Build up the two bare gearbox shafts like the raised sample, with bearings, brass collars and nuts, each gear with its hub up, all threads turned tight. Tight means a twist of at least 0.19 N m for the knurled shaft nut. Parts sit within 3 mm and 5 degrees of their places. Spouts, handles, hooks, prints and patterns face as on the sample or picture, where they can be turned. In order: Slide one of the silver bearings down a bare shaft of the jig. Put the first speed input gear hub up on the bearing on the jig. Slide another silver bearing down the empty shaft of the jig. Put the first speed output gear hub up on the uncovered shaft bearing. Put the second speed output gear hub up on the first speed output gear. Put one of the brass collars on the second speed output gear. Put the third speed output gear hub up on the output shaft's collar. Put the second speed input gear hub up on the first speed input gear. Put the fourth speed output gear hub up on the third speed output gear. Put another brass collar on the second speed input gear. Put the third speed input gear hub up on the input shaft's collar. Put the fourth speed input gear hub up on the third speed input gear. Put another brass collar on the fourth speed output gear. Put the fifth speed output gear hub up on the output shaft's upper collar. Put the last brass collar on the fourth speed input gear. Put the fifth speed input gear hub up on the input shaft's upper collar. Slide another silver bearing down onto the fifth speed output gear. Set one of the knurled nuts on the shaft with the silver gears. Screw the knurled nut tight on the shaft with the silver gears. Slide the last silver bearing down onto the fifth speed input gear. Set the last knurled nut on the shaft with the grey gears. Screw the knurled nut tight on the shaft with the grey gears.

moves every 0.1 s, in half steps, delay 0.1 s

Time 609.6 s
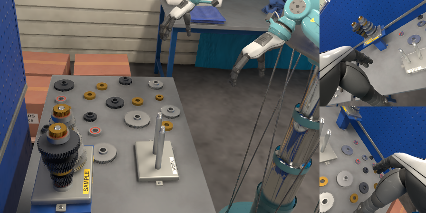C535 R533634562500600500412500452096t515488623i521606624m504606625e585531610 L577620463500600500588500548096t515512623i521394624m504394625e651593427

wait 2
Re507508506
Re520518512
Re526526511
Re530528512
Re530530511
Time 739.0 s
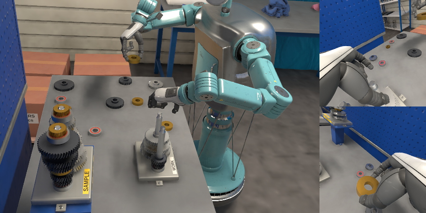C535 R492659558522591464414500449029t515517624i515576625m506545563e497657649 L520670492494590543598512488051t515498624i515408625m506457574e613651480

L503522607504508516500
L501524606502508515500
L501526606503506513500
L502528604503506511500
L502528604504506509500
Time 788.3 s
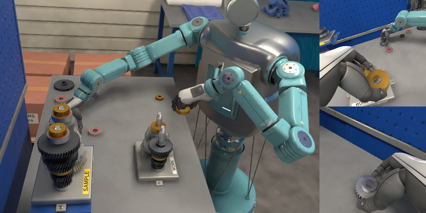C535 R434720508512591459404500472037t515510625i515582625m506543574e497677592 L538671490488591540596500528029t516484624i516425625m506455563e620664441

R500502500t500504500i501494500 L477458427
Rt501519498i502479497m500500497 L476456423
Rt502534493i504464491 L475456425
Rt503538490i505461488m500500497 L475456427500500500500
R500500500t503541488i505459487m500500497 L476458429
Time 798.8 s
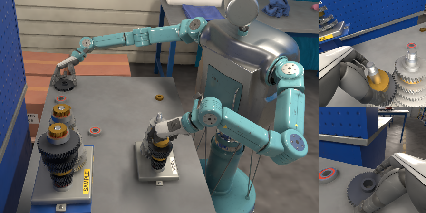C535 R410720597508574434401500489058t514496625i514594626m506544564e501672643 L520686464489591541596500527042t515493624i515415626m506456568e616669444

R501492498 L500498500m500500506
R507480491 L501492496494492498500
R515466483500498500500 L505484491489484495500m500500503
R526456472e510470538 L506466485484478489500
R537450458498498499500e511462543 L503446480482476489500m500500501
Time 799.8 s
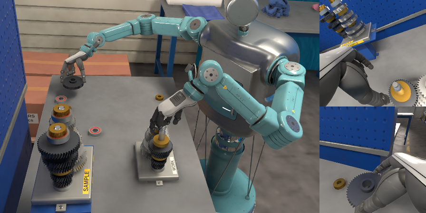C535 R428702576509575434401500486058t513497625i514594626m506545562e505660656 L520659454493599515581497558055t515501625i515405626m506456574e604649444

R565454423 L495412467480474488500i500493499
R563456422498496499500 L495428472482478491500t500503500e467430522
R563456422 L496448476486482492500
R565458423 L498470485
R565458423498498499500 L499490496496496499500
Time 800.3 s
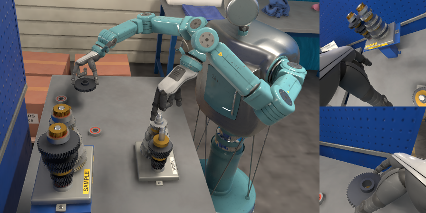C535 R447690553511574434401499483058t513497625i514594626m506545562e503660653 L519642446500600501569500572067t515509624i515398625m506456574e596633449

R566460421499496498500
R565460423t506543498e476514454
R565462423500496500500e475514447
R565464423e474514439
R567466423500496500500e475514435
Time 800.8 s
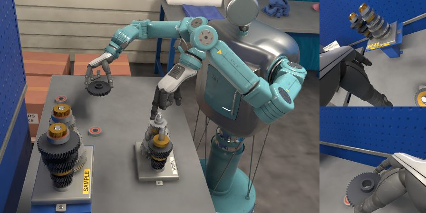C535 R462682534513574434402500481058t515497625i514594626m506545562e497664640 L519642447500600500569500572067t515508624i515398625m506456574e596633449

R565466423e475514425
R565464423498496499500e478510417
R568466421e481506412
R566468421500498500500e485500406
R566468421500498500500e490496404
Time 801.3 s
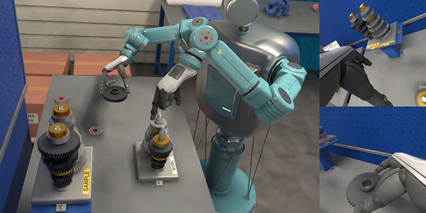C535 R482673511515574435402500478058t515497625i514594626m506545562e491666618 L519642447500600500569500572067t515508624i515398625m506456574e596633449

R565468423500496500500e496492403
R567470423e502490403
R568470421t503543498e509486401
R568472421498498499500e517484403
R568474421498496499500e522480406
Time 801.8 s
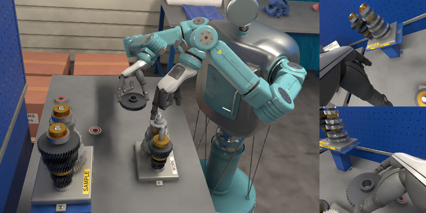C535 R498666492516574435403500476058t515497625i514594626m506545562e492664591 L519642446500600500569500572067t515508624i515398625m506456574e596633449

R568476421e528478408
R568480421499498502500e534480410
R567486423499496502500e540480416
R559496429e538486430
R549502443498498499500e536492446
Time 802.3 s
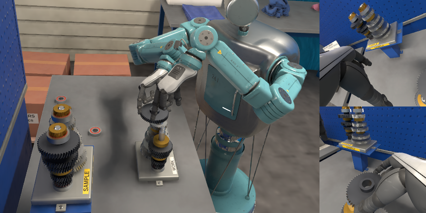C535 R515663471518574435404500473058t514497625i514594626m506545562e502659568 L519642446500600500569500572067t515508624i515398625m506456574e596633449

R531512463498498499500e524502467
R517516482e512508487
R505514495
hold
hold
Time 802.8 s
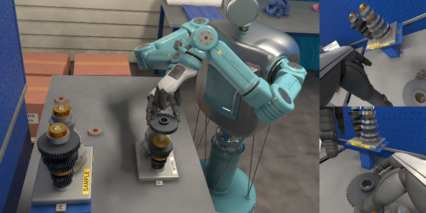C535 R520666465518574435404500473058t514497625i514594626m506545562e505660564 L519642447500600500569500572067t515508624i515398625m506456574e596633449

hold
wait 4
R499496504
hold
R501496502t502543498
R502496501
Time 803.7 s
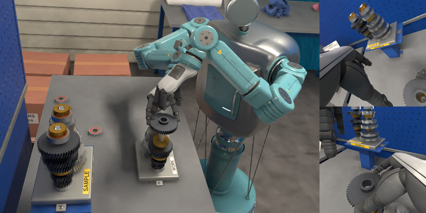C535 R520666466518574435404500473058t513497625i514594626m506545562e505660564 L519642446500600500569500572067t515508624i515398625m506456574e596633449

Lm500500501
Lt500501500i502499500m499499512
Lt500502500i504497500m498491532
Lt500503499i505497499m498462546
Lt500503499i504497499m498441537
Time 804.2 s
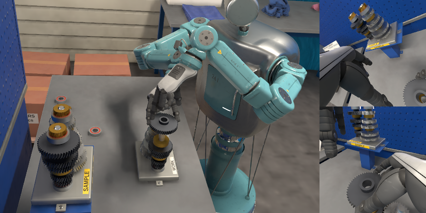C535 R520666466518574435404500473058t513497625i514594626m506545562e505660564 L519642446500600500569500572079t515510623i519398625m504435617e596633449

Lm500456518
Rt505543498 Lm500474502
Lm500488499
hold
hold
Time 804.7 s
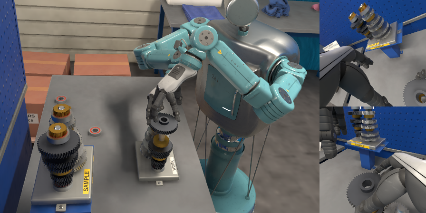C535 R520666466518574435404500473058t513497625i514594626m506545562e505660564 L519642446500600500569500572096t515512623i521398625m504395625e596633449

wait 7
Rt506543498
hold
hold
hold
R498506501496498499500
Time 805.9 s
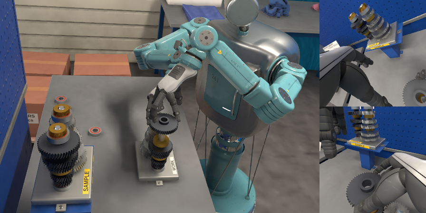C535 R520666466518574435404500473058t515497625i514594626m506545562e505660564 L519642446500600500569500572096t515512623i521398625m504394625e596633449

R497516503492498500500
R497526503492500500500 L500500500
R499528502496500499500
R499532502
R500534500t503543498
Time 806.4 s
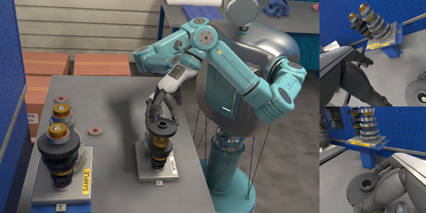C535 R519672466519571432404499472058t515497625i514594626m506545562e505666567 L519642446500600500569500572096t515512623i521398625m504394625e596634449

R499536502
R500536500e500516508
R500526500e498508506
R498516499t502533501i503468499
R498508499t501511502i501489501
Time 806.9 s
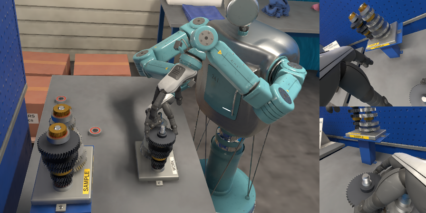C535 R519682466519571432404499472058t514496625i514594626m506545562e505670569 L519642446500600500569500572096t515512623i521398625m504394625e596634449

Rt501500500i500501500
R500502500t501499500
R499502502502500501500t501499500i500502500
R498496506509496505500i500502500
R497488512518492509500t500498500i500504500
